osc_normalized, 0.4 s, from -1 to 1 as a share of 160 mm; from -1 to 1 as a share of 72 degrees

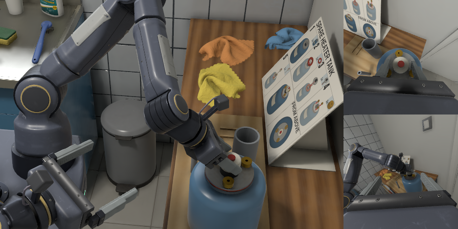R 299 -138 1173, 63 77 -14, 74 -64 -21, 110. L 523 79 1002, 63 22 -74, 34 -94 0, 58. Base. Camera 448 -664 1773, -6 75 -66, 100 10 2

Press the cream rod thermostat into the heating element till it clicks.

[0.000, 0.000, 0.000, 0.000, 0.000, 0.000, -1.00, -0.122, -0.039, 0.386, 0.000, 0.000, 0.000, -0.06, 0.000, 0.000, 0.000]
